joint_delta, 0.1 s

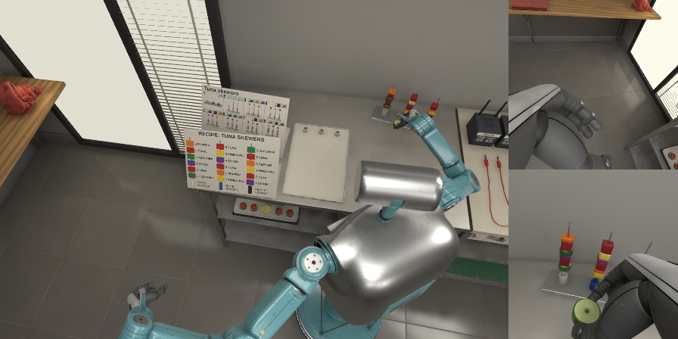R joints 8 51 16 124 27 -95 85, 454 -475 187, 42 18 -89, 39 -92 -1, 19, tips 15 23 125, 15 70 125, 6 45 65. L joints 110 115 -68 70 102 -96 36, 218 684 340, 37 -64 -67, -52 -74 42, 36, tips 15 -21 125, 21 -72 126, 4 -72 125. Torso joints 353. Base. Camera -176 470 1433, 49 -19 -85, -45 -89 -6

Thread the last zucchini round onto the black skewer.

R479528573441534522466485t500505499i501496499m500500500 L500500501500500500500500t500500500i500500500m501500500
